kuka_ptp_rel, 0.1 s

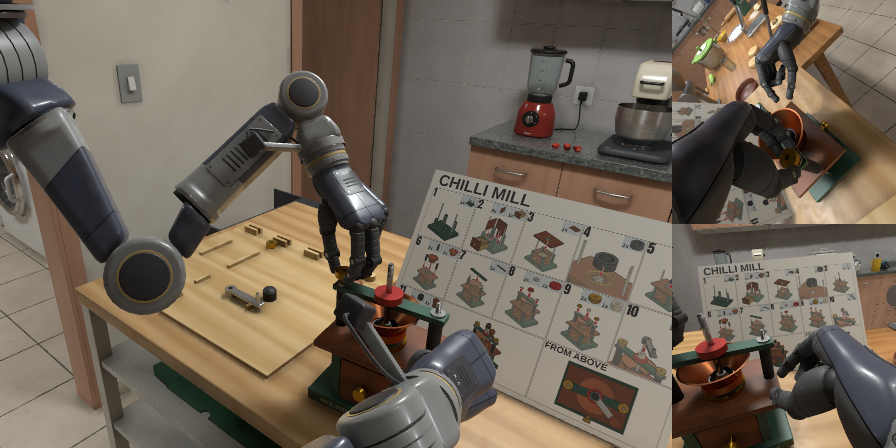R joints 60 21 -69 92 67 -43 -3, 537 -73 1013, 15 74 -66, 95 8 30, 5, tips 15 32 124, 15 61 125, 6 44 75, -10 40 66, -21 39 60. L joints -32 41 38 96 11 -114 -63, 485 72 1068, 1 0 -100, -40 92 0, 16, tips 16 -29 124, 23 -62 125, 6 -59 125, -10 -43 55, -22 -42 51. Torso joints 702. Base. Camera 269 -473 1392, 31 86 -40, 94 -33 3

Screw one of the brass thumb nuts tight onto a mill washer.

R: PTP_REL {A1 0.22, A2 -0.81, A3 -0.02, A4 0.50, A5 -1.32, A6 0.02, A7 1.71}
R: GRIP(4.8)
L: PTP_REL {A1 5.71, A2 -0.17, A3 -7.45, A4 -1.92, A5 5.74, A6 -0.69, A7 0.63}
L: GRIP(1.9)
SET_torso({t1 -1.2})
